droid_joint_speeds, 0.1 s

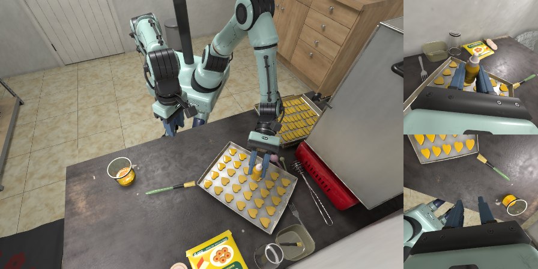R joints -55 59 -16 38 -6 92 145, 365 202 207, 0 0 -100, 98 -20 0, 35. L joints 23 12 -29 122 -58 -52 -155, 369 482 122, 92 10 -37, 11 -99 1, 28. Torso joints 283. Camera 703 454 693, -56 -26 -79, -40 91 -2

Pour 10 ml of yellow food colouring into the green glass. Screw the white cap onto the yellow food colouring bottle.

[0.02, -0.04, -0.01, 0.01, 0.00, 0.02, -0.03, 0.63, 0.08, 0.33, -0.07, -0.46, 0.61, 0.21, 0.04, 1.00, 0.000]
